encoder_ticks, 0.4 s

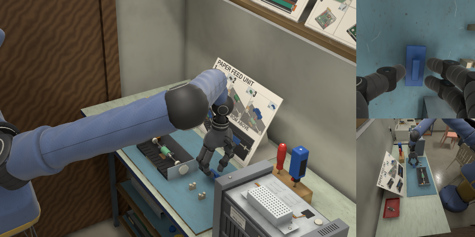R joints 126 42 -133 101 -70 25 -33, 760 -350 816, -7 1 -100, -99 7 7, 29, tips 0 -26 176, 15 25 178, -15 25 178. Torso joints 467. Camera -227 -1510 1971, 49 69 -53, 82 -58 0
3477,2522,537,3202,1248,2335,1676,29,0,-26,176,15,25,178,-15,25,178,467

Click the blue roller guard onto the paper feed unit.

3473,2524,537,3203,1251,2329,1677,23,0,-22,176,15,21,178,-15,21,178,467
